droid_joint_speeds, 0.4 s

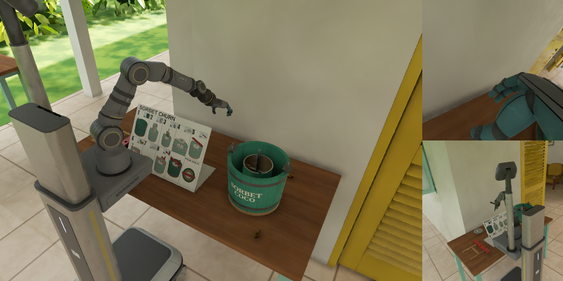R joints 22 27 1 98 -38 16 83, 580 -206 942, 35 18 -92, 46 -89 0, 53, tips 13 7 104, 18 72 105, 3 72 105. Torso joints 524. Base. Camera -534 -837 1700, 69 43 -59, 53 -85 1

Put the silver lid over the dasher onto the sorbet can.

[-0.57, 0.17, 0.02, -0.13, -0.24, 0.32, 0.07, 0.35, 0.000, 0.000, 0.000, 0.000, 0.000, 0.000, 0.000, 0.000, 0.000, 0.000, 0.000, 0.000, 0.000]
